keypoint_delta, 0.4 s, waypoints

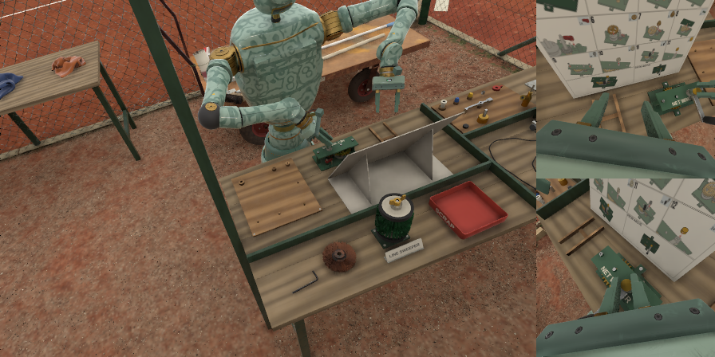R 105 928 1018, 66 74 -12, -18 0 -98, 19. L 334 858 1082, -9 79 -60, -99 -1 14, 57. Base. Camera 1025, -11 73 67, 99 15 0

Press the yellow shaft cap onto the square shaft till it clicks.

R501504500497501490500501508 L500500500 B500500500
